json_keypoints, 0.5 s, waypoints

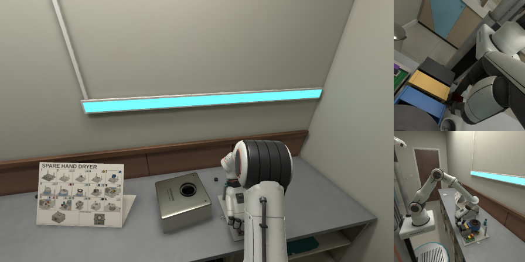R 420 -172 45, -7 0 -100, -99 11 7, 5, tips 22 48 176, 22 85 178, 10 64 90, -14 60 80, -31 59 73. Base. Camera 30 134 776, 86 -21 -47, -24 -97 0
{"arm": {"points": [428.6, -172.7, 164.4, 432.8, -173.7, 43.9, 407.9, -171.0, 45.6], "thumb": [22.1, 47.9, 176.2], "index": [22.5, 85.0, 178.1], "middle": [9.5, 63.6, 89.7], "ring": [-14.1, 60.2, 79.7], "little": [-30.9, 59.0, 72.7]}, "base": [0.0, 0.0, 0.000]}

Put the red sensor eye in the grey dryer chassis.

{"arm": {"points": [427.5, -172.5, 148.3, 429.0, -173.0, 27.9, 409.2, -170.9, 29.3], "thumb": [27.9, 97.7, 151.9], "index": [32.1, 37.0, 152.0], "middle": [9.5, 63.6, 90.6], "ring": [-15.0, 61.3, 80.0], "little": [-30.1, 58.5, 73.3]}, "base": [0.1, 0.0, 0.000]}
